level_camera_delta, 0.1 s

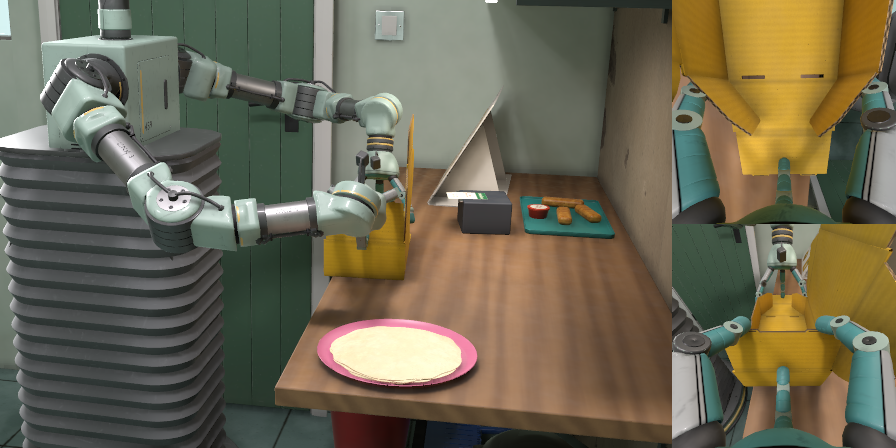R 64 420 1556, 13 26 96, 84 48 -25, 82, tips 0 -50 147, 43 23 147, -42 23 147. L 98 516 1844, -4 95 -32, -93 -16 -34, 142, tips 0 88 144, 75 -48 143, -70 -40 146. Base. Camera 558, 0 28 96, 100 -2 0

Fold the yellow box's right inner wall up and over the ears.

R500538505483500503489t500502500i499501500m500501500 L498507500498500501497t500493503i495507503m501500501 B500500500
